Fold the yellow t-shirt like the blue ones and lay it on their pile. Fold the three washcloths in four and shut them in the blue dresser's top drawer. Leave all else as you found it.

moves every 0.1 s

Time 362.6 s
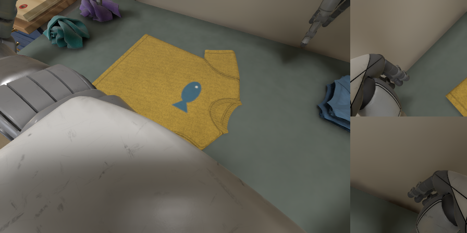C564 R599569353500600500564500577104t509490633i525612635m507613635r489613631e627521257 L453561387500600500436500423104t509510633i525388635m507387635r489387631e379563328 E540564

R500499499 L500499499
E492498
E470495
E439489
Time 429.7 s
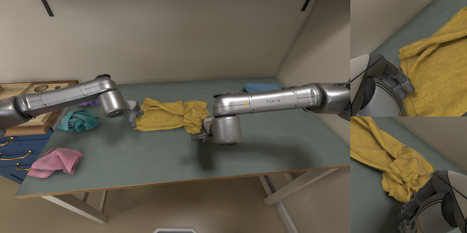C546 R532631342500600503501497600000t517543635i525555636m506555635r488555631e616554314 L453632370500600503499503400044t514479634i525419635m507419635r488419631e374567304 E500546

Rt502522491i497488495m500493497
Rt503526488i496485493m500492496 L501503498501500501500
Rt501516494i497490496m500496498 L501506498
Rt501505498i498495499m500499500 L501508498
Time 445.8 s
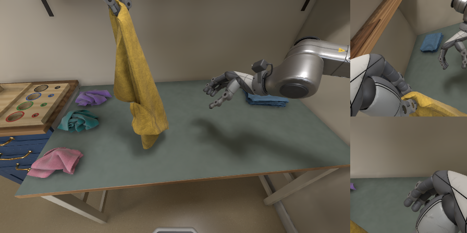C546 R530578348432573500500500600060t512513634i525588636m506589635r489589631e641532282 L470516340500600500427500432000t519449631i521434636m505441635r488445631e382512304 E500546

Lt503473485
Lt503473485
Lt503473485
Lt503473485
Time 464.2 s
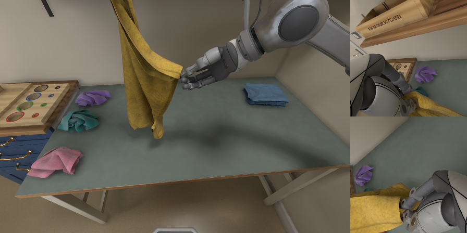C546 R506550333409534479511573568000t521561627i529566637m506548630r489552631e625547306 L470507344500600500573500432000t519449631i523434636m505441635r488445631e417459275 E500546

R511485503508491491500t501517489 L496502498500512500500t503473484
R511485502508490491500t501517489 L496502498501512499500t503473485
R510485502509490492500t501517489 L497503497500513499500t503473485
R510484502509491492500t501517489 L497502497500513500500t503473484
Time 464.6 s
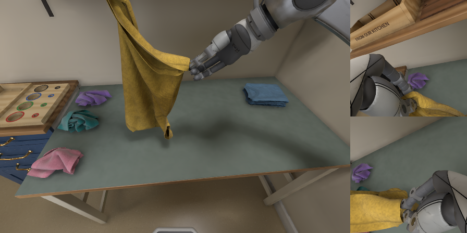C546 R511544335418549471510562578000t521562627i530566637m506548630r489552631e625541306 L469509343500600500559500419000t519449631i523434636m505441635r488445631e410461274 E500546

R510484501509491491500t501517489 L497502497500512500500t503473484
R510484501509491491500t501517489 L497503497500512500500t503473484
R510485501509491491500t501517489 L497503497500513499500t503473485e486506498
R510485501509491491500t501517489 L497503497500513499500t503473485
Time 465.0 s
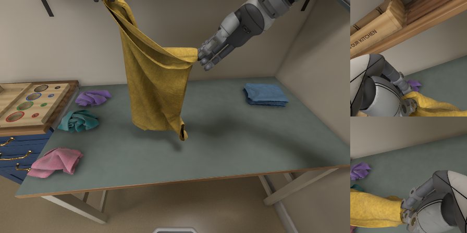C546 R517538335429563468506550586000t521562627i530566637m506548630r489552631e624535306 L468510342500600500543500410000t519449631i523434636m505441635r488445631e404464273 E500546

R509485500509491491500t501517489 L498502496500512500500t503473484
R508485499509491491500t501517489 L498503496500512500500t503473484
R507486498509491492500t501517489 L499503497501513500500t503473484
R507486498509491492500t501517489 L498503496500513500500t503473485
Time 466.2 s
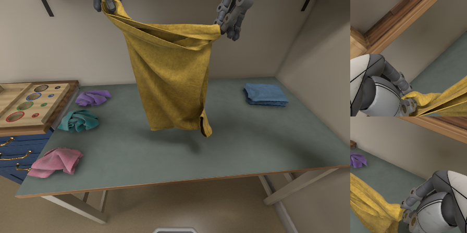C546 R528524335472594479481516597000t521562627i530566637m506548630r489552631e619519306 L468514338500600501490501401000t519448631i523434637m505441635r488445631e388473272 E500546

R505489496509491491500t501517489 L502502494500513499500t503473485
R504489496509491491500t501517489 L502501493500513500500t503473484
R504490496509491491500t501517489 L503501493500512500500t503473484
R504490495508491491500t501517489 L504501493500512500500t503473484
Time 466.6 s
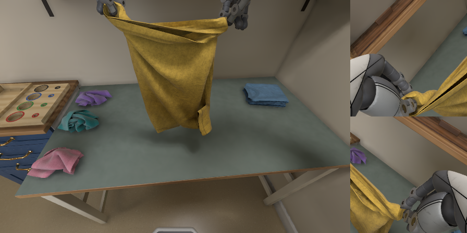C546 R530520334487599489469507595000t521562627i530566637m506548630r489552631e617514306 L469515336500600501472501404000t519448631i523434637m505441635r488445631e384477273 E500546

R503490495508491491500t501517490 L504502492500512500500t503473484
R503490495509491492500t501517490 L504502492500512500500t503473484
R502493495507493494500t501517489 L503500494500509499500t503474484
R501496497503496497500t501517489i491470487m500498499 Lt503474484
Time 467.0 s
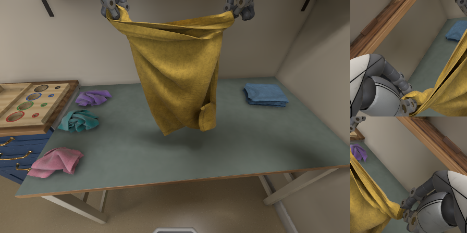C546 R532516333499600500458500591000t521562627i530566637m506548630r489552631e616511305 L471516334500600501456501410000t519448631i523434637m505441635r488445631e382480274 E500546

Rt501517489 Lt503474485
Rt501517489 L500500499t503473485
Rt501517489m500499500 Lt503473485
Rt501517489 Lt503473485
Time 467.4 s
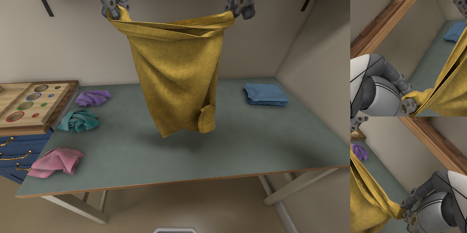C546 R532516333500600500457500590000t521562627i529566637m506547630r489552631e616511305 L471516334501600501456501410000t519448631i523434637m505441635r488445631e381480274 E500546

R500499498t501517489 Lt503473485
R501499497t501517489 Lt503474484
Rt501517489 Lt503474484i498528488
Rt501517489 L500499499500501501500t503473484
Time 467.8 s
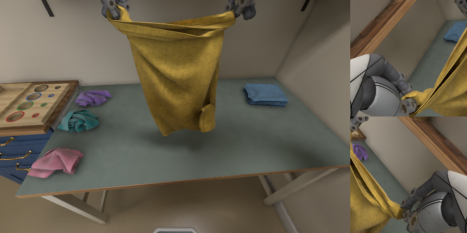C546 R532516333500600500457500590000t521562627i529566637m506547630r489552631e616511305 L471516334501600501456501410000t519448631i523434637m505441635r488445631e381480274 E500546

Rt501517489 Lt503473485
Rt501517489 L500499499500500500500t503473485
Rt501517489 Lt503473485
Rt501517489 Lt503473484
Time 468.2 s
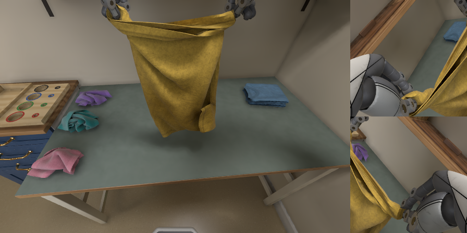C546 R532516333500600500457500590000t521562627i529566637m506547630r489552631e616511305 L471516334500600501455501411000t519448631i524434637m505441635r488445631e382480274 E500546

Rt501517489 Lt503473484
Rt501517489 Lt503473484
Rt501517489 Lt503473484
Rt501517489 Lt503473484
Rt501517489 Lt503473484
Rt501517489 Lt503473484
Rt501517489 Lt503473484
R497496500t501517489 L497506498500496500500t503473484e501498497
R493491503t501517489 L494515498500490500500t503473484e500497495
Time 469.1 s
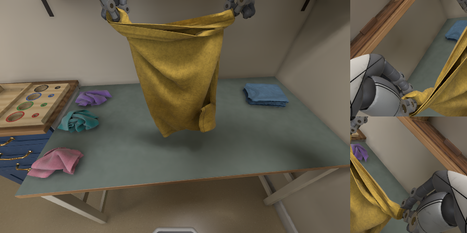C546 R532515333500600500457500590000t521562627i529566637m506547630r489552631e616510305 L470517334500600500457500410000t519448631i524434637m505441635r488445631e381480273 E500546

R491487505t501517489 L492521498500486500500t503473484e501497497
R490486505t501517489 L493522499500484500500t503473484e503497499
R490488505t501517489e490488501 L495522499500484500500t503473484e506495501
R491489505501501500500t501517489e493484496 L497522499499484500500t503473484e508494503
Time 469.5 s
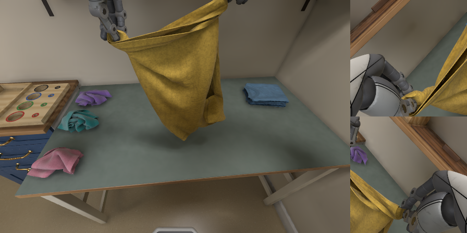C546 R527510336500600500457500590000t521562627i529566637m506547630r489552631e611506306 L468528334501600500481500402000t519448631i524434637m505441635r488445631e383478272 E500546

R492489504501501500500t501517489e493486497 L500521498500485500500t503473484e512492505
R492490504t501517489e491491501 L502521498500485501500t503473484
R491491504t501517489 L504521499500484501500t503473484
R492492504t501517489 L506521499500484500500t503473484
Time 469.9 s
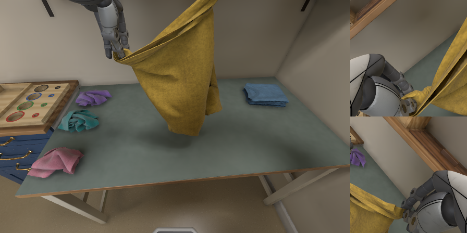C546 R524506338500600500458500591000t521562627i529566637m506547630r489552631e607501306 L468537334500600500505500400000t519448631i524434637m505441635r488445631e388474274 E500546

R492492504t501517489 L507520499500485500500t503473484
R492493504t501517489 L509519498500485501500t503473484
R492494503t501517489 L510518498500484501500t503473484
R492495503t501517489 L510517498500484500500t503473484e532489513
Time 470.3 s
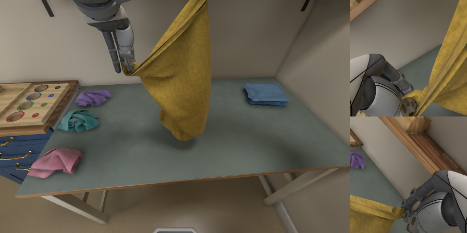C546 R520504340500600500458500591000t521562627i529566637m506547630r489552631e603499308 L472545333500600499528499404000t519448631i524434637m505441635r488445631e399470279 E500546

R491495503t501517489 L511517499501484500500t503473484e533490512
R491496503t501517489 L512516498501484500500t503473484e535492514
R491497503t501517489 L514515498500485500500t503473484e536494516
R491497503t501517489 L515515499500485500500t503473484e536496516
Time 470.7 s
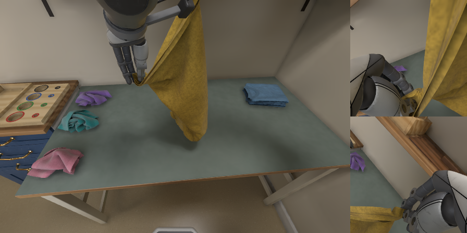C546 R516503342500600500458500591000t521562627i529566637m506547630r489552631e599498309 L478553333500600500549500413000t519448631i524434637m505441635r488445631e413466284 E500546

R493497502t501517489 L511511499500488501500t503473484e528499512
Rt501517489 Lt503473484e513501506
Rt501517489 L500500498t503473484
Rt501517489 Lt503473484
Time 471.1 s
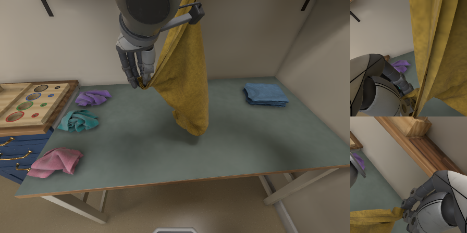C546 R515502343500600500458500591000t521562627i529566637m506547630r489552631e597497310 L480554333500600500556500417000t519448631i524434637m505441635r488445631e421465287 E500546

Rt501517489 Lt503473484
Rt501517489 L500500499500500499500t503474485
Rt501517489 Lt501484492i498520492m501506497r500497500
Rt501517489 Lt499502500i500509497m501499499r500492500
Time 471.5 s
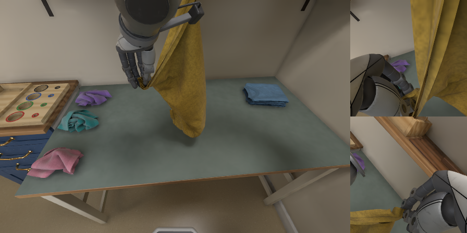C546 R515502343500600500458500591000t521562627i529566637m506547630r489552631e598498310 L480555333500600500556500417000t519448631i524434637m505441635r488445631e420465287 E500546

Rt501517489 Lt497514503i500502499m501495500r500491500
Rt501517489 Lt497516504i500501499m501495500r500492500
Rt501517489 Lt497515503m501496500r500496500
Rt501517489 Lt498510501m500498500
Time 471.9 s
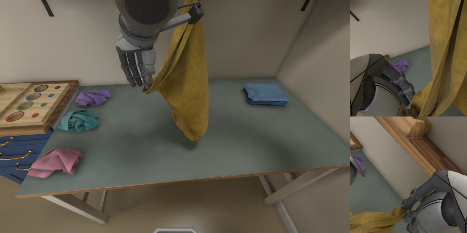C546 R515502343500600500458500591000t521562627i529566637m506547630r489552631e598498310 L480555333500600500556500417014t516465635i525436636m507435635r488435631e420465287 E500546

Rt501517489 Lt500502500m499500500
Rt501517489 Li500498500m500499500r500498500
Rt501517489 Lt500501500i500495500m500496500r500495500
Rt501517489 Lt499503500i500494500m500494500r500494500
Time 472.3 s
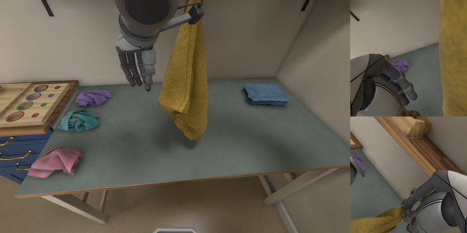C546 R515502343500600500458500591000t521562627i529566637m506547630r489552631e598498310 L480555333500600500556500417019t516467635i525432636m506432635r488431631e420465287 E500546

Rt501517489 Li500495500
Rt501517489
Rt501517489
Rt501517489 L499498499t500501500r500499500
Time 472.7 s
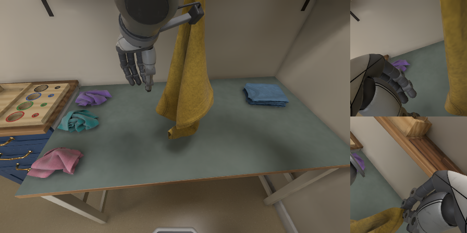C546 R515502343500600500458500591000t521562627i529566637m506547630r489552631e598498310 L480555333500600500556500417024t515470635i525429636m506429635r488428631e420465287 E500546

Rt501517489 L495495499t499504500i500497500m500497500r500496500
Rt501517489 L490492499500501499500t500501500i500499500m500499500r500499500
Rt501517489 L481490499502506496500t499504500i500496500m500496500r500497500
Rt501517489 L473492498505511492500t500501500i500499500m500499500r500499500
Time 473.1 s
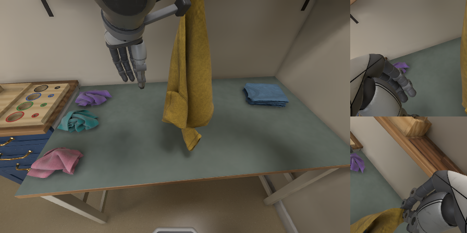C546 R515502343500600500458500591000t521562627i529566637m506547630r489552631e597498310 L474551333504600502551499414031t515473635i525426636m506426635r488425631e412466284 E500546

Rt501517489 L467498498506514489500t499504500i500496500m500496500r500496500e436519478
Rt501517489 L464504498505514489500t499504500i500496500m500496500r500496500
Rt501517489 L465508498505513488500
Rt501517489 L470510499504511489500
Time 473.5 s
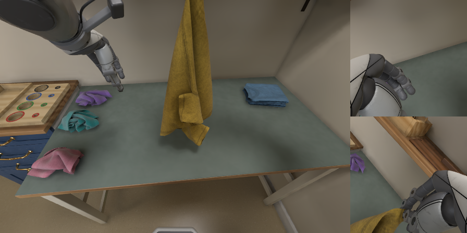C546 R515502343500600500458500591000t521562627i529566637m506547630r489552631e598498310 L461554334523597507532499405039t514477635i525422636m506422635r488421631e385477274 E500546

Rt501517489 L483506499503507493500
Rt501517489
Rt501517489
Rt501517489 L503499499
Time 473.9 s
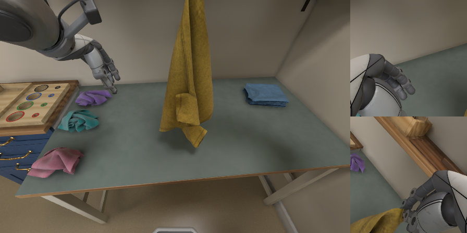C546 R515502343500600500458500591000t521562627i529566637m506547630r489552631e598498310 L458555334527596508528500404039t514477635i525422636m506421635r488421631e375484270 E500546

Rt501517489
Rt501517489
Rt501517489
Rt501517489 L500499499
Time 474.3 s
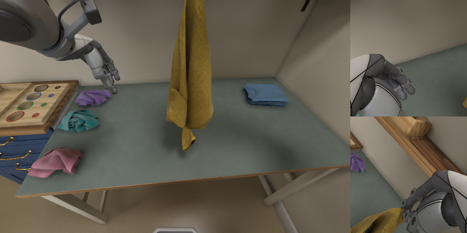C546 R515502343500600500458500591000t521562627i529566637m506547630r489552631e598498310 L458555334527596508528500404039t514477635i525422636m506421635r488421631e376484270 E500546

Rt501517489
Rt501517489
Rt501517489
Rt501517489
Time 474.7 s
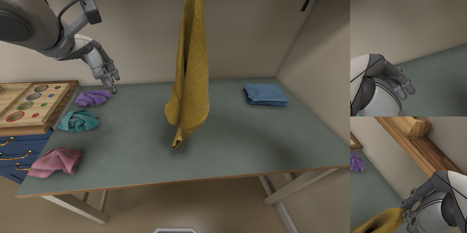C546 R515502343500600500458500591000t521562627i529566637m506547630r489552631e598498310 L458555334526596508528500404039t514477635i525421636m506421635r488421631e375484270 E500546

Rt501517489
Rt501517489
Rt501517489
Rt501517489
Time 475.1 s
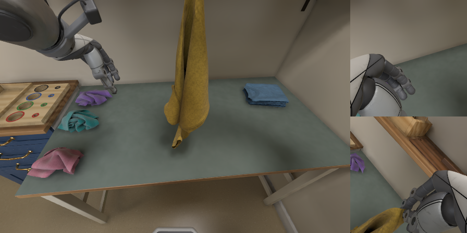C546 R515502343500600500458500591000t521562627i529566637m506547630r489552631e598498310 L458555334526596508528500404039t514477635i525422636m506421635r488421631e376484270 E500546

Rt501517489
Rt501517489
Rt501517489
Rt501517489
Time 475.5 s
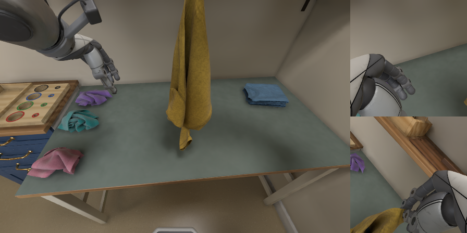C546 R515502343500600500458500591000t521562627i529566637m506547630r489552631e598498310 L458555334526596508528500404039t514477635i525422636m506421635r488421631e376484270 E500546

Rt501517489
Rt501517489
Rt501517489
Rt501517489
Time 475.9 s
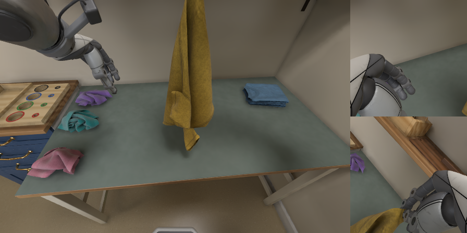C546 R515502343500600500458500591000t521562627i529566637m506547630r489552631e598498310 L458555334526596508528500404039t514477635i525421636m506421635r488421631e376484270 E500546

Rt501517489
Rt501517489
Rt501517489
Rt501517489
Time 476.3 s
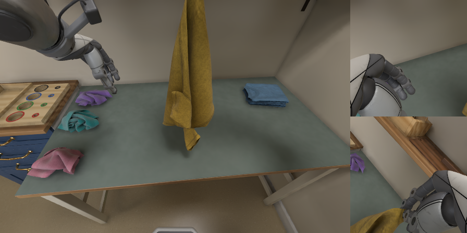C546 R515502343500600500458500591000t521562627i529566637m506547630r489552631e598498310 L458555334526596508528500404039t514477635i525421636m506421635r488421631e376484270 E500546

Rt501517489
Rt501517489
Rt501517489
Rt501517489
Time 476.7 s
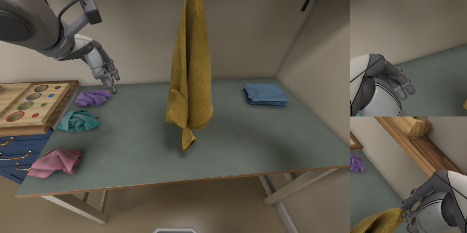C546 R515502343500600500458500591000t521562627i529566637m506547630r489552631e598498310 L458555334526596508528500404039t514477635i525421636m506421635r488421631e376484270 E500546

Rt501517489
Rt501517489
Rt501517489
Rt501517489
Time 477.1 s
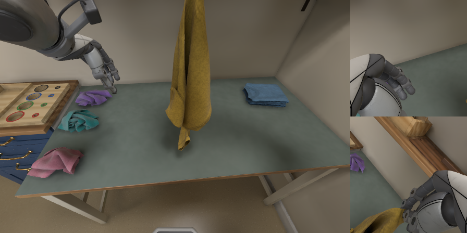C546 R515502343500600500458500591000t521562627i529566637m506547630r489552631e598498310 L458555334526596508528500404039t514477635i525422636m506421635r488421631e376484270 E500546

Rt501517489
Rt501517489
Rt501517489
Rt501517489
R501499499500503500500t501517489
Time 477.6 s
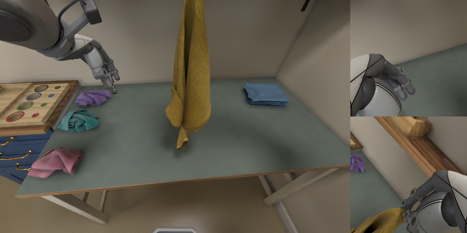C546 R515502343500600500458500591000t521562627i529566637m506547630r489552631e598498310 L458555334526596508528500404039t514477635i525421636m506421635r488421631e376484270 E500546

R501500498500510500500t501517489
R501500497500516500500t501517489e498484490
R501500497500519500500t501517489e498479486 L500499499
R502499497500519500500t501517489e496478485
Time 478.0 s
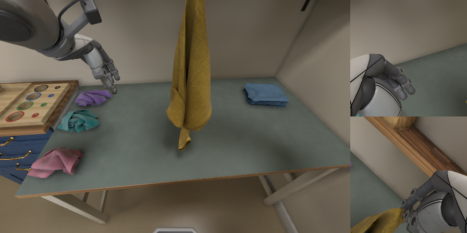C546 R515503343500600500477500597000t521562627i528566638m506547630r489552631e597492306 L458555334526596507528500404039t514477635i525421636m506421635r488421631e376484270 E500546

R503499498500519500500t501518489e495479486
R503499498500519500500t501518489i492469487e493480486
R502500498501519500500t501518489e491480487
R502500498501518500500t501518489e490481487
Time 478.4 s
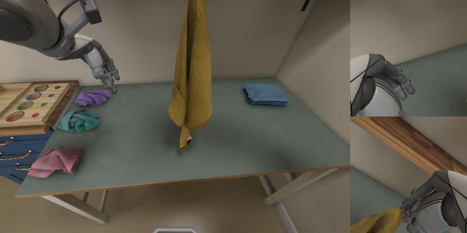C546 R516503342500600500505500600000t521561628i529566638m506547630r489552631e594483300 L458555334526596507528500404039t514477635i525421636m506421635r488421631e376484270 E500546

R503500498500518500500t501519488r500499500e489481487
R503500497500519500500t501519488e487482488
R503500497500519500500t501519488e486482488
R503500498500519500500t501519488e485483488
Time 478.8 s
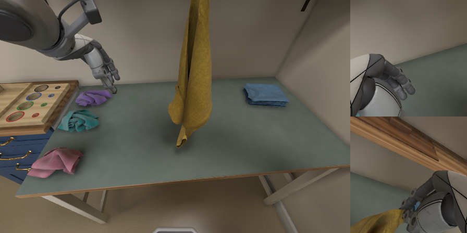C546 R517503342500600500532500595000t521561628i529566638m506547630r489551632e590475294 L458555334526596508528500404039t514477635i525421636m506421635r488421631e376484270 E500546

R503499498500518500500t501519488e484484489
R503499498500518499500t501519488e483485489
R503500498500519499500t501519488e482486489
R503500498500519500500t501519488e481487490
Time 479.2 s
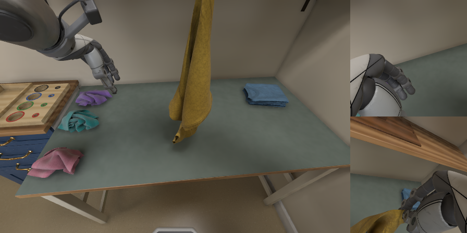C546 R518504342500600499557500582000t521561628i529566638m506547630r489551631e583468289 L458555334526596507528500404039t514477635i525421636m506421635r488421631e376484270 E500546

R503500498501518500500t501519488e482488490
R504500497501518500500t501519488e481488490
R504500497500519500500t501519488e480489491
R504499498500519500500t501519488e479490492
